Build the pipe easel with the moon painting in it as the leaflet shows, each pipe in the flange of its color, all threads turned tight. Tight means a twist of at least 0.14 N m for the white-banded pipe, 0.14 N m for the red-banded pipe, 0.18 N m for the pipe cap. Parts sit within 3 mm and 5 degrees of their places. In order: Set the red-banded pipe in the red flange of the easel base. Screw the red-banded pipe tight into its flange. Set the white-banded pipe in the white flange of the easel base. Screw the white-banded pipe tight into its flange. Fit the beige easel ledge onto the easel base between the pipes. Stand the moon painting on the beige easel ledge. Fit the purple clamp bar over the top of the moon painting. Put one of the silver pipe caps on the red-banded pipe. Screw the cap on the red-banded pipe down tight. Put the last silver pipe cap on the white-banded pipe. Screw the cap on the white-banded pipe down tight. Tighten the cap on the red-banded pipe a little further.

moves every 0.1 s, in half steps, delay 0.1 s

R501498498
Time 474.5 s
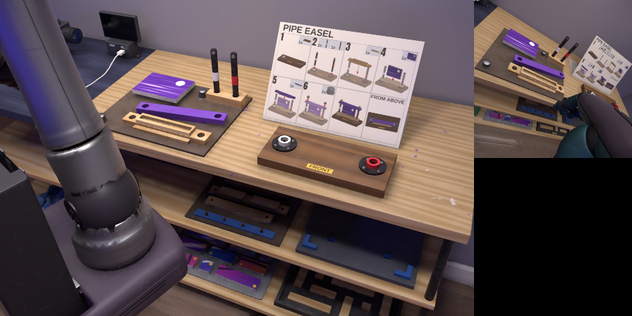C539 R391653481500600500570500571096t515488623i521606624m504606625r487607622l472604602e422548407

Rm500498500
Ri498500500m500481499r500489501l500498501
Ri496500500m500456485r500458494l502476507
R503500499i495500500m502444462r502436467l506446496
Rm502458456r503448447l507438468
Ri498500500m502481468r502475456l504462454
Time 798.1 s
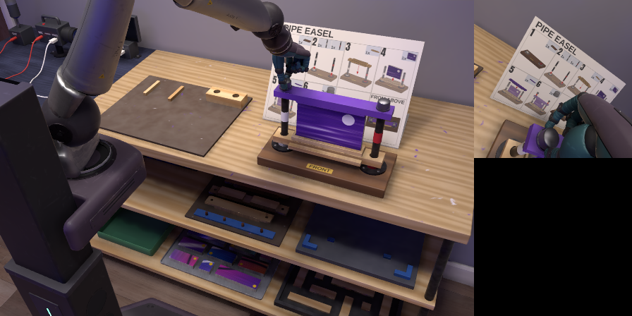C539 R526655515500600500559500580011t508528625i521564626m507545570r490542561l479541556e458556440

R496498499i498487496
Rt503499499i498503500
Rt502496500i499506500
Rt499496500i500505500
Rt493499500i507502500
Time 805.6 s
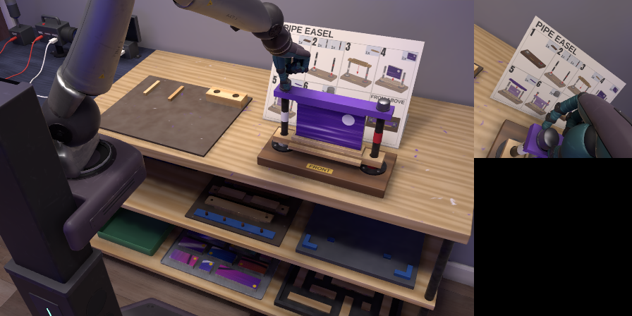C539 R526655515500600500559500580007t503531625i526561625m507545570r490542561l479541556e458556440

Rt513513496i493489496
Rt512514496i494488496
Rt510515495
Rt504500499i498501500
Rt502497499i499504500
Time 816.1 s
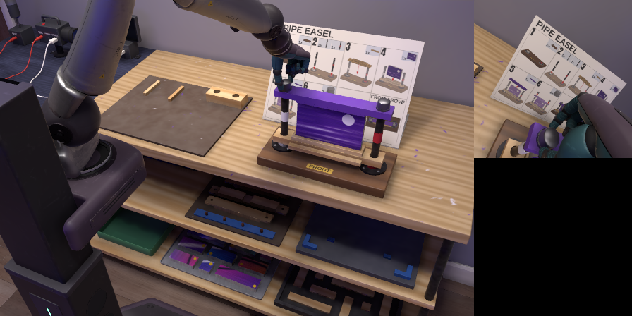C539 R526656515500600500559500580017t516524624i515569625m507545570r490542561l479541556e458556439

Rt484505500i515495500
Rt484509500i515492500
Rt491510500i508491500
Rt502512500i499489499
Rt510514499i493487497
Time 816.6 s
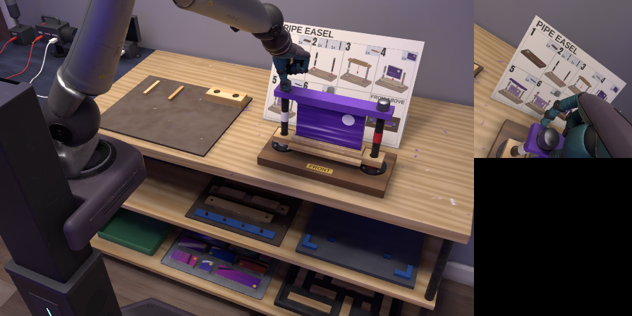C539 R526655515500600500559500580009t497530624i532563625m507545570r490542561l479541556e458556440

Rt511513499i492487496
Rt512508499i493491496
Rt513508499
Rt513508498i493491496
Rt514510497i493491495
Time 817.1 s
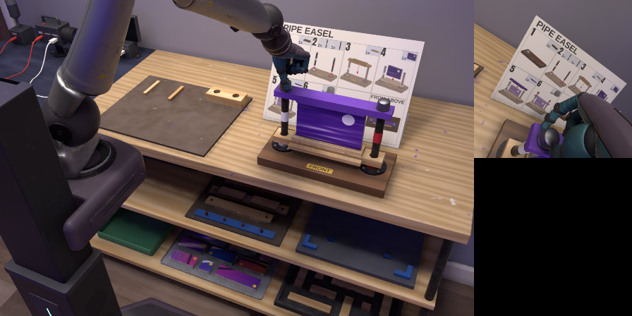C539 R526656515500600500559500580005t501532625i528560625m507545570r490542561l479541556e458556440

Rt514511497i493490496
Rt514512496i493489495
R498498499t513514496i494488496
Rt512515496
Ri498487496
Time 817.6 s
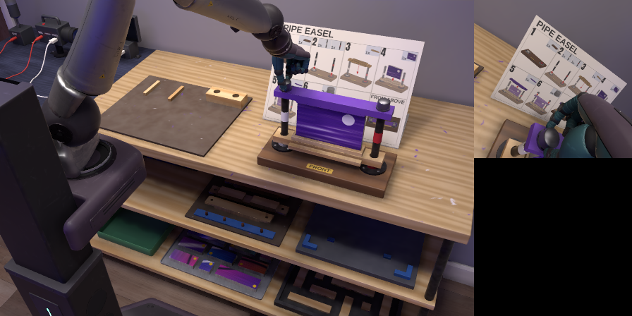C539 R526656515500600500559500581012t509527625i519565625m507545570r490542561l479541556e458557440

Rt506510497i499491497
R499498497500500500500t505501499i498500499
Rt505496500i498506500
Ri499505500
Rt502498500
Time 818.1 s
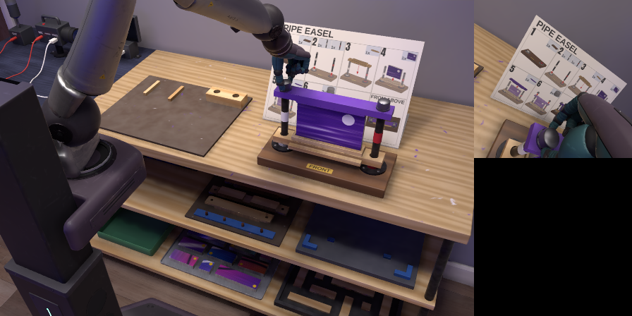C539 R527656515500600500559500581016t514525624i515567625m507545570r490542561l479541556e458557439

Rt499499500
Ri501500500
Rt501500500i501500500
Rt501500500m500500502r500499501l500499501
Rt499500500m499499504r500498504l500500502
Rt499500500l500500502
R498486499r500499503l500500502
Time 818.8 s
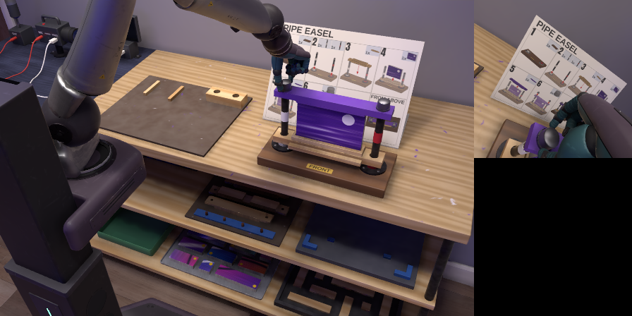C539 R526656515500600500559500581020t516523625i515570625m507544572r490541563l478540557e458557439

R498468499m500500501
R496448499r500500501l500499501
R497438497
R497444497
R497462497
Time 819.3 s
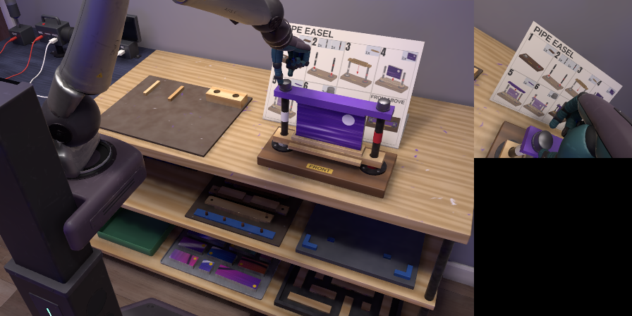C539 R526650515500600500559500581019t515523624i516571625m506544574r490540566l478540559e455555439

hold
hold
hold
hold
Rt500499500i500502501m500500501
Rt500492501i500511502m500498509
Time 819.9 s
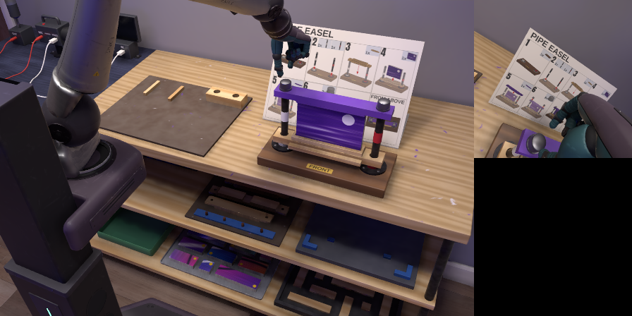C539 R526645514500600500559500581019t515523624i516571625m506544574r490540566l478540559e453553439

Rt500481502i501522502m499510532
Rt500471499i505525500m498540547
Rt501477498i505518498m498560539
Rt500484497i504512497m501552519
Rt500491498i504509498m502525504
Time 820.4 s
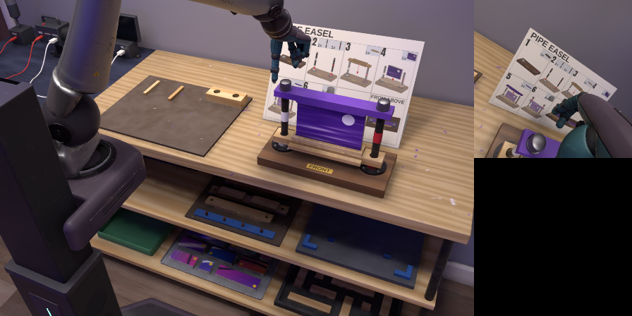C539 R526645514500600500559500581084t515494624i520598626m504588625r490540566l478540559e453553439

Ri503505499m502510500
Ri502502500
Rt500502501i501499501m500500499
R501510498t500517502i500489501m500489500
R501530498i500489501
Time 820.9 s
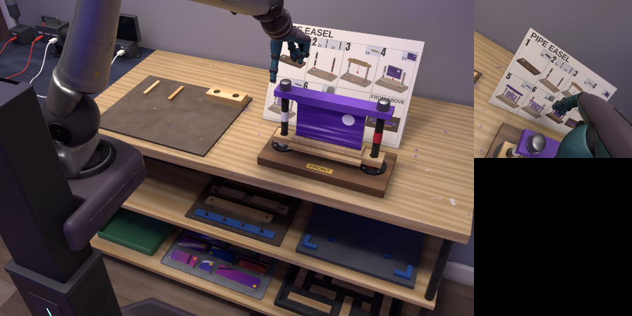C539 R526645514500600500559500581096t515489623i523604625m506604625r490540566l478540559e453553439

R501548498t500512500i500488500m500488500
R501558498500502500500t500505500i500489500m500489500
R499548497i500489500m500488500
R499530497t500501498i500489500m500488500
R498512499501500498500t500507499i500489500m500488500
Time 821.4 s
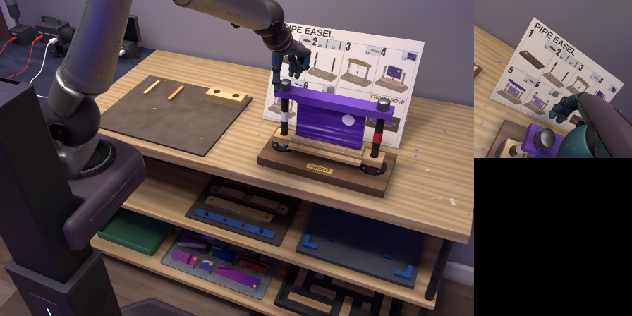C539 R527654514499600500560500580065t515504625i523584626m506584626r490540566l478540559e457556439

Rt500510500i500496500m500495500
Rt500511500i500495500m500496500
Rt500501500i500498500
Rt500503499i500495499m500495499r500500499l501500499
Rt500506500i500492500m500492500r499500500l501499501
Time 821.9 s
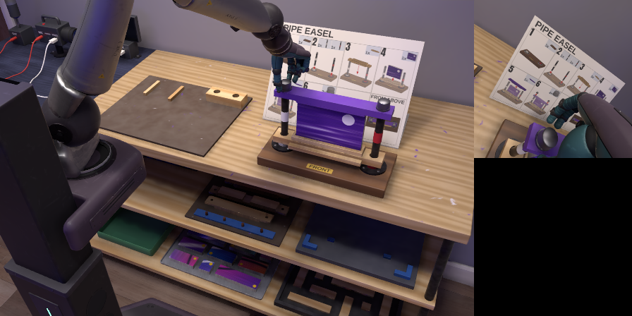C539 R527655514500600500560500580046t515514625i523575626m506575626r490540566l478540559e458556440

Rt500512500i500488500m500488500r499500500
Rt500512500i500489500m500488500r500500501l500500501
Rt500511500i500494500m500494500
Rt500511500i500499500m500500499
Rt501508498i499494498m500495497r500500499l500500499
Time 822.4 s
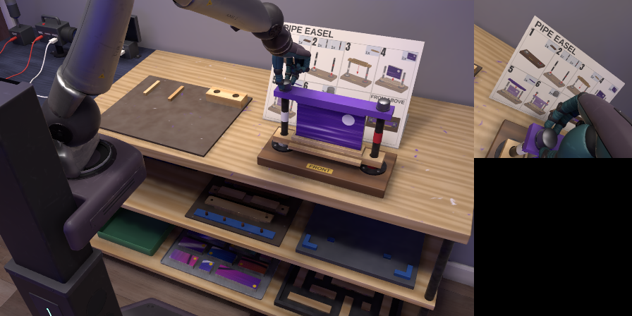C539 R527655515500600500560500580024t515525625i524565626m506564626r490540567l479539560e458556440

Rt502519494i498487496m500488495r500500497l501500497
Rt503528488i498481493m499483492
Rm499484494r500500497
Rt503530489i497481494m499484494r500500497l501500497
Rr500500497
Rr500500497
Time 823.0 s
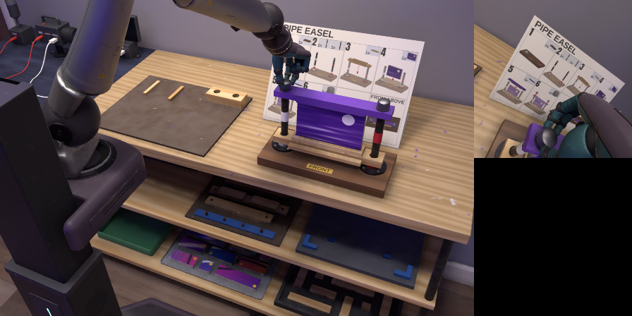C539 R527655514500600500560500580020t515527624i525563625m506562625r490540563l479539556e458556440

Rt504531488i497482493r500500497l500500498
hold
Rr500501497l500500498
R497500497500510500500
R497502497500524500500
R497502497500536500500r500501499l500501499
